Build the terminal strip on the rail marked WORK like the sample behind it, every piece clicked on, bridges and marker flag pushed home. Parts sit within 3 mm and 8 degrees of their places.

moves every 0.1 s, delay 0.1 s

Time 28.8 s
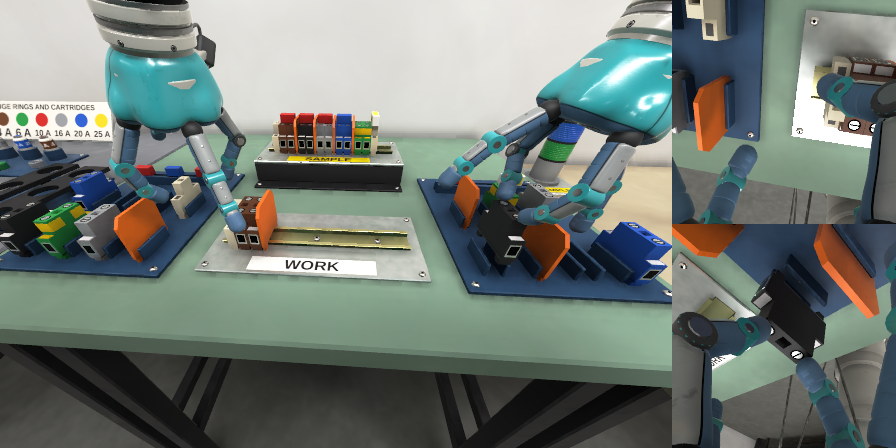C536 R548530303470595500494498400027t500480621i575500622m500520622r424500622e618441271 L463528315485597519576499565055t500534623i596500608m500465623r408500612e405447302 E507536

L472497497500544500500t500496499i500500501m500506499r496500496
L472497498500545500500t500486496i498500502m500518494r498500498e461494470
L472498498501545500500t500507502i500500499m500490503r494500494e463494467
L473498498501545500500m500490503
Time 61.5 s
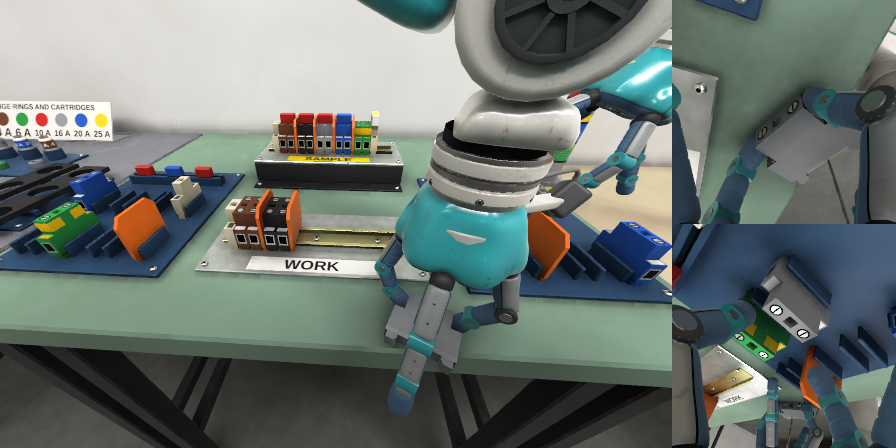C536 R573531324466594503493500400050t500468623i597500608m500532623r403500608e627451266 L525547287500600500586501449034t500524622i585500617m500476622r415500617e462464305 E507536

L500486499t500485493i497500502m500521490r506500503
L500485499
L500487499t500486494m500521491r505500502
L500492499m500520491
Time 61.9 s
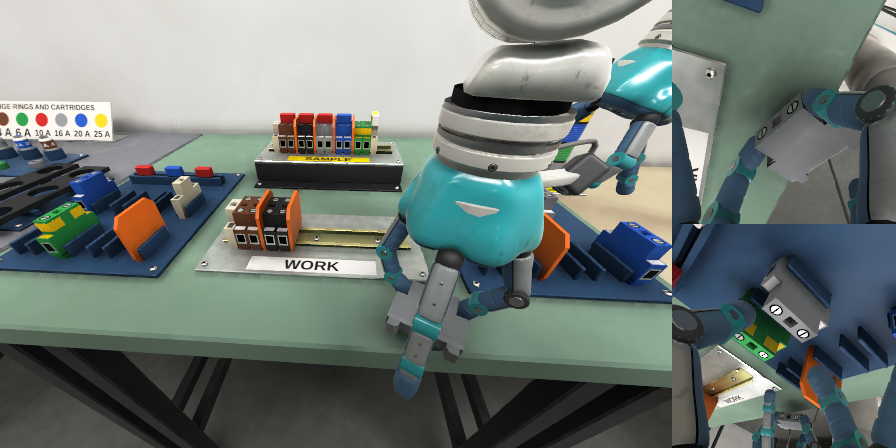C536 R573531324466594503493500400050t500468623i597500608m500532623r403500608e627451266 L525542287500600500586501449034t500524622i583500619m500476622r421500620e461461305 E507536

hold
hold
L498498500500497500500
L496498500500494500500
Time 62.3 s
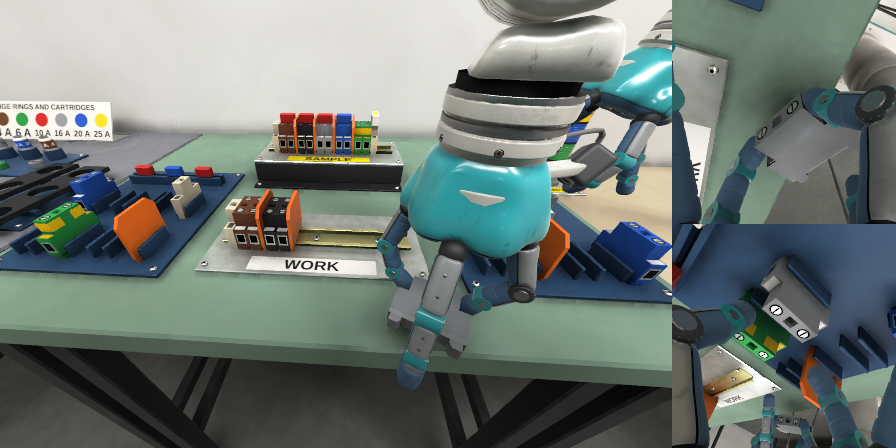C536 R573531324466594503493500400050t500468623i597500608m500532623r403500608e627451266 L525541286500600500586501450035t500524622i582500619m500476622r425500621e461460305 E507536

L492499500500487500500t500487495m500519492
L490499500500480500500
L488499501500472500500
L487499501500466500500m500518492
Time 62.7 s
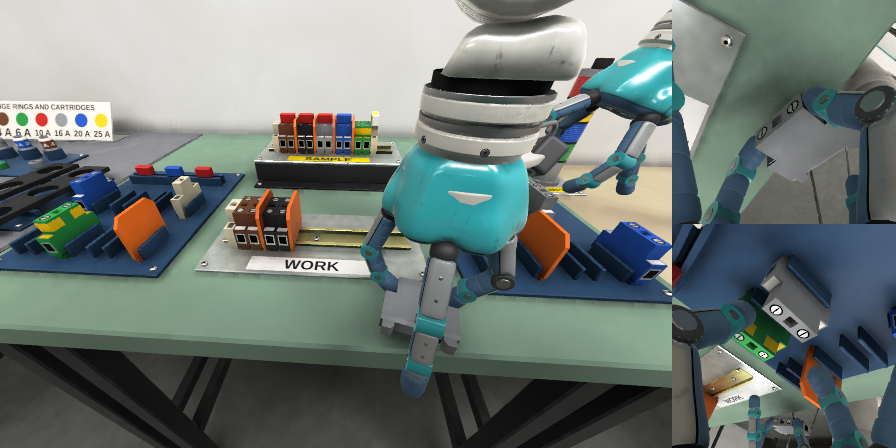C536 R573531324466594503493500400050t500468623i597500608m500532623r403500608e627451266 L521540287500600500596500472035t500524623i582500619m500476622r425500621e458460306 E507536

L486499501500462500500t500488495m500517493e488495503
L486499501500460500500t500489495e490494502
L486498501500458500500m500516493
L486499501500456500500
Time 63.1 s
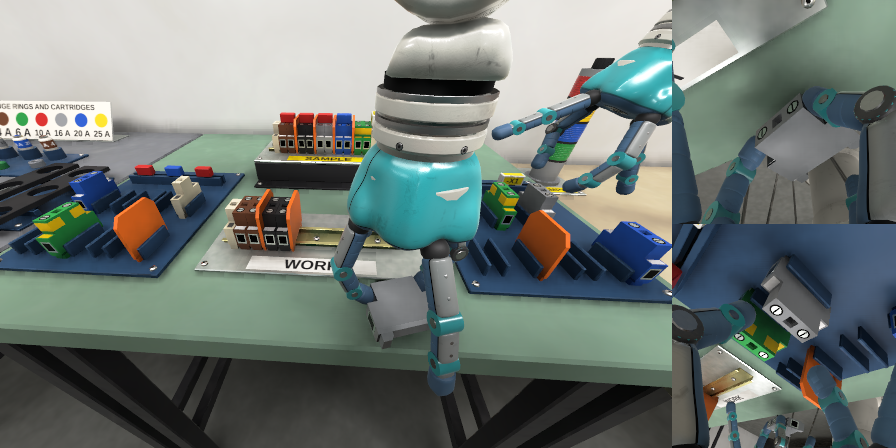C536 R573531324466594503493500400050t500468623i597500608m500532623r403500608e627451266 L515540288500600500596500529035t500524623i582500619m500476622r425500621e453457307 E507536

L486499502500456500500
L485499501499457501500
L485499501500459501500
L486500500500462500500
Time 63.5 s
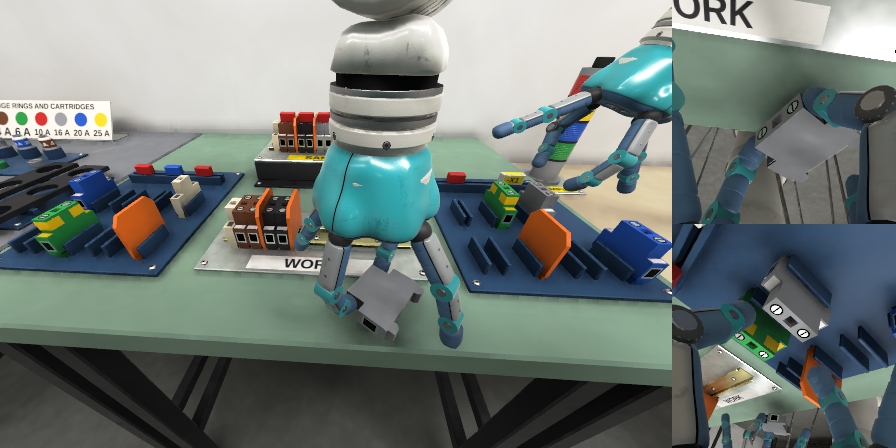C536 R573530324466594503493500400050t500468623i597500608m500532623r403500608e627451266 L509540289500600500559501581035t500524622i582500619m500476622r425500621e447457309 E507536

L486500500500465500500
L485500500500470500500
L486501500500480500500
L487501500500488500500
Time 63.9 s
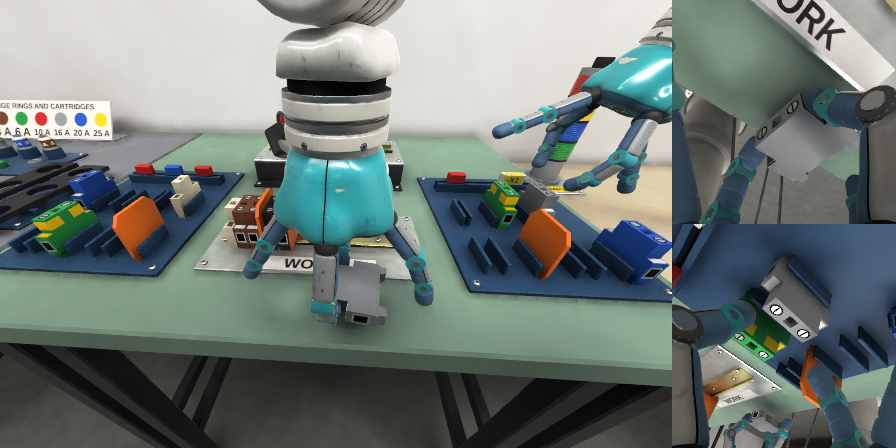C536 R573531324466594503493500400050t500468623i597500608m500532623r403500608e627451266 L503541289500600500515500599035t500524622i582500619m500476622r425500621e441457309 E507536

L489502500
L490502500
L494502500500500500500
L497503500
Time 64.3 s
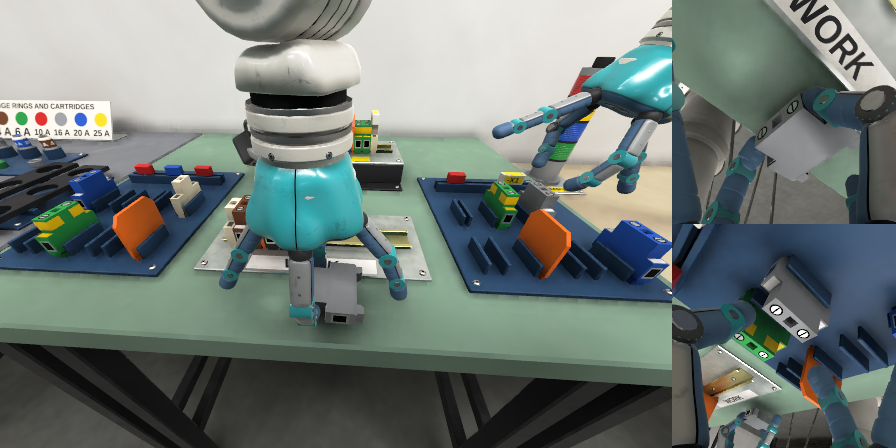C536 R573531324466594503493500400050t500468623i597500608m500532623r403500608e627451266 L498542290500600500508500600035t500524622i582500619m500476622r425500621e437457310 E507536

L499506499
L500508499
L500507499
L500504499
